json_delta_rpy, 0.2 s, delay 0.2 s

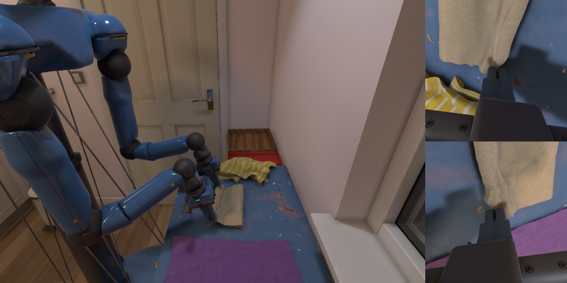R 425 -34 868, 34 -2 -94, 94 -5 34, 2. L 439 156 868, 34 0 -94, -94 0 -34, 2. Base. Camera 494 -612 1504, -7 87 -48, 100 6 -5

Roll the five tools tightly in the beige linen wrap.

{"right": {"position": {"x": 8.9, "y": 0.2, "z": 15.2}, "grip": 0.04}, "left": {"position": {"x": 8.8, "y": 0.0, "z": 14.9}, "grip": 0.04}}
